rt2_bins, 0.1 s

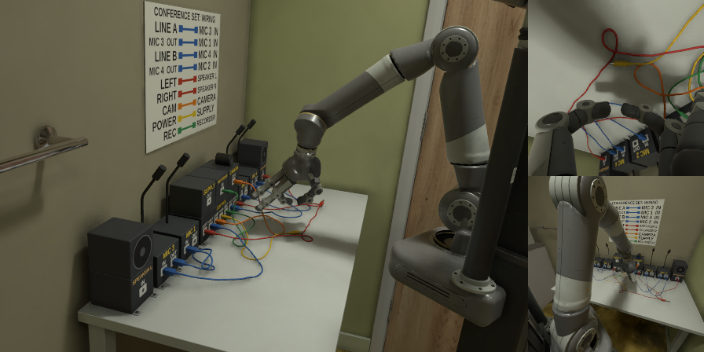R 505 179 85, 23 -8 -97, 34 94 0, 15, tips 0 -20 158, 30 125 157, 0 18 160, -30 125 157. Camera -430 1059 574, 74 -60 -30, -61 -79 7

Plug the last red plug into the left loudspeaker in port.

0 131 111 129 130 129 105 230 128 128 128 128 128 128 128 128 128 128 128 128
